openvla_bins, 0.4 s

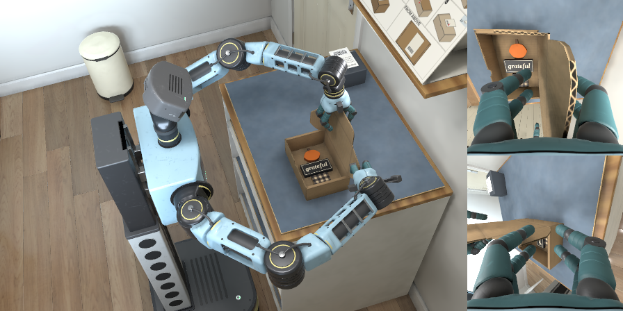R 379 66 1507, 6 -14 99, 24 96 12, 30, tips 18 -23 131, 19 23 131, -19 23 131, -19 -23 131. L 325 -111 1592, 21 57 79, 94 -33 -2, 40, tips 18 28 131, 19 -28 131, -19 -28 131, -19 28 131. Base. Camera 1422, -10 -61 -78

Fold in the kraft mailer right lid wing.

128 128 128 128 128 128 69 128 128 128 128 128 128 128 128 128 128 128 128 130 136 137 128 128 128 91 128 128 128 128 128 128 128 128 128 128 128 128 128 128 128
